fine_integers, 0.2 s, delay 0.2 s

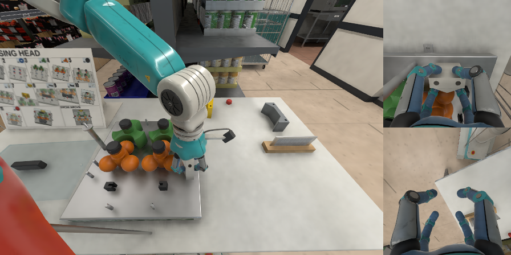R 381 -340 1014, -1 1 -100, 63 78 0, 54, tips 0 -34 123, 34 0 123, 0 34 123, -34 0 123. L 296 133 898, 0 -1 -100, -24 -97 1, 32, tips 0 22 122, 23 0 122, 0 -24 123, -24 0 122. Base. Head 30 46. Camera 146 40 1217, 60 35 -72, 50 -87 0
38094,-33977,101417,-10454,-29524,-42,5384,0,-3369,12285,3370,0,12284,0,3355,12299,-3361,0,12316,29585,13314,89763,31114,-3821,15,3237,0,2190,12190,2257,0,12209,0,-2387,12265,-2429,0,12226,0,0,0,5211,8016

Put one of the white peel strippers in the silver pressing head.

38106,-33986,101415,-10453,-29521,-43,5344,0,-3313,12281,3318,0,12265,0,3329,12305,-3335,0,12323,29621,13280,89879,31116,-3806,9,3779,0,2515,12233,2567,0,12236,0,-2731,12300,-2725,0,12264,-1,0,3,5209,8016
